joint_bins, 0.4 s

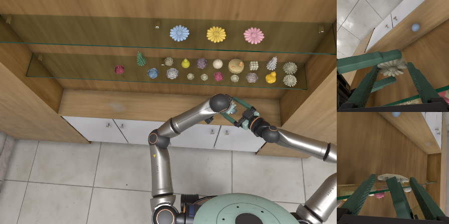R joints 113 40 -108 115 -136 27 -113, 532 5 332, 65 67 -36, -72 70 0, 80. L joints 93 14 -60 82 -106 99 -152, 528 9 334, 36 -24 -90, 58 82 1, 68. Torso joints 161. Camera 15 156 1480, 38 9 -92, 8 -99 -6

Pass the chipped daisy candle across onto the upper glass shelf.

128 128 128 127 128 128 128 233 128 128 128 128 128 128 128 196 128
